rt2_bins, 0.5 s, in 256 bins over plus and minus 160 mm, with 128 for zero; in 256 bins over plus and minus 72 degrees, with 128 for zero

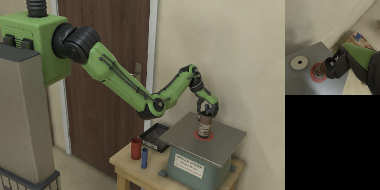R 510 -520 350, 0 0 -100, 18 -98 0, 32, tips 15 14 124, 15 77 125, 6 44 71, -10 40 63. Base. Camera -687 -791 1057, 79 40 -46, 47 -88 4

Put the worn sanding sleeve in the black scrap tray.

0 128 128 202 128 128 118 210 128 129 127 128 127 128 128 128 124 128 129 125 128 128 128
